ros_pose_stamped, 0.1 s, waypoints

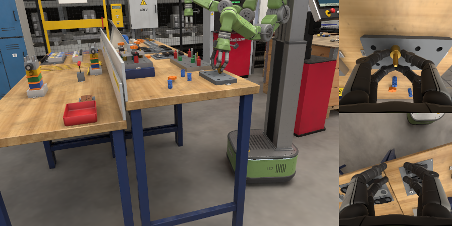R 511 -406 1071, 0 0 -100, 0 100 0, 36, tips 18 -26 146, 18 26 147, -18 26 147, -18 -26 147. L 426 445 929, 20 6 -98, -27 96 0, 18, tips 18 17 146, 18 -18 146, -18 -6 142, -18 6 142. Base. Camera 666 1796 1225, 1 -93 -37, -100 0 -4
right_pose: {position: {x: 0.5107, y: -0.4060, z: 1.0707}, orientation: {x: 0.000, y: -1.000, z: 0.000, w: 0.001}}
right_gripper: {position: 0.0355}
right_thumb: {thumb_x: 0.0184, thumb_y: -0.0260, thumb_z: 0.1465}
right_index: {index_x: 0.0184, index_y: 0.0256, index_z: 0.1467}
right_middle: {middle_x: -0.0184, middle_y: 0.0256, middle_z: 0.1467}
right_ring: {ring_x: -0.0184, ring_y: -0.0256, ring_z: 0.1467}
left_pose: {position: {x: 0.4263, y: 0.4451, z: 0.9291}, orientation: {x: -0.135, y: 0.985, z: 0.017, w: 0.105}}
left_gripper: {position: 0.0182}
left_thumb: {thumb_x: 0.0184, thumb_y: 0.0166, thumb_z: 0.1462}
left_index: {index_x: 0.0184, index_y: -0.0176, index_z: 0.1459}
left_middle: {middle_x: -0.0184, middle_y: -0.0056, middle_z: 0.1420}
left_ring: {ring_x: -0.0184, ring_y: 0.0057, ring_z: 0.1421}
base: {forward: 0.0000, left: 0.0000, turn_left: 0.000}

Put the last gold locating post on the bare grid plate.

right_pose: {position: {x: 0.5107, y: -0.4063, z: 1.0707}, orientation: {x: 0.000, y: -1.000, z: 0.000, w: 0.000}}
right_gripper: {position: 0.0354}
right_thumb: {thumb_x: 0.0184, thumb_y: -0.0259, thumb_z: 0.1470}
right_index: {index_x: 0.0184, index_y: 0.0259, index_z: 0.1467}
right_middle: {middle_x: -0.0184, middle_y: 0.0259, middle_z: 0.1467}
right_ring: {ring_x: -0.0184, ring_y: -0.0259, ring_z: 0.1468}
left_pose: {position: {x: 0.4321, y: 0.4371, z: 0.9574}, orientation: {x: -0.140, y: 0.985, z: 0.016, w: 0.102}}
left_gripper: {position: 0.0044}
left_thumb: {thumb_x: 0.0184, thumb_y: 0.0009, thumb_z: 0.1390}
left_index: {index_x: 0.0184, index_y: 0.0053, index_z: 0.1360}
left_middle: {middle_x: -0.0184, middle_y: 0.0049, middle_z: 0.1369}
left_ring: {ring_x: -0.0184, ring_y: -0.0049, ring_z: 0.1368}
base: {forward: 0.0000, left: 0.0001, turn_left: 0.000}
